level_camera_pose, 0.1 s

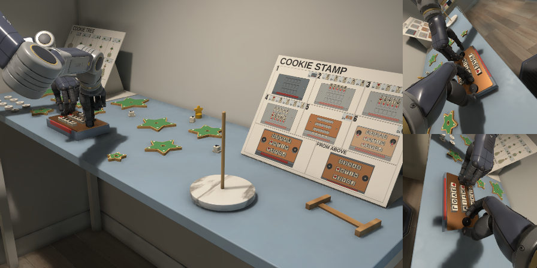R -350 420 1277, 0 100 -2, -23 2 97, 29, tips 15 24 125, 24 69 125, 6 69 126, -10 41 66, -21 39 60. L -461 419 1393, -1 100 0, -72 -1 69, 29, tips 15 -25 125, 24 -69 126, 6 -69 125, -10 -40 66, -21 -39 59. Base. Camera 473, 0 34 94, 100 0 0
R413605569500600498477502597029t500500500i500500500m500500500r500500500l500500500 L385605598499600500428499569029t500500500i500500500m500500500r500500500l500500500 B500500500

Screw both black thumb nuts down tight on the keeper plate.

R413605570500600500455500589029t500499500 L385605598500600500416500554029t500501500m500499500r500499499l501500499
